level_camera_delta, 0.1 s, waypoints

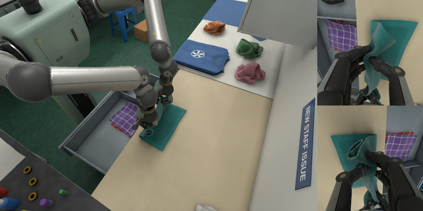R -83 698 403, -9 99 10, -86 -13 49, 3, tips 0 -5 142, 23 1 144, 0 15 148, -23 5 146. L -16 697 534, -15 99 4, 86 14 -49, 2, tips 0 6 142, 23 -6 144, 0 -15 147, -23 -8 145. Base. Camera 1592, -4 81 59, 100 4 0

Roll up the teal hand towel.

R508481494496501492497t500516491i500496498m500480492r500491495 L509481498496499492498t500485492i500506497m500515494r500508496 B499500500
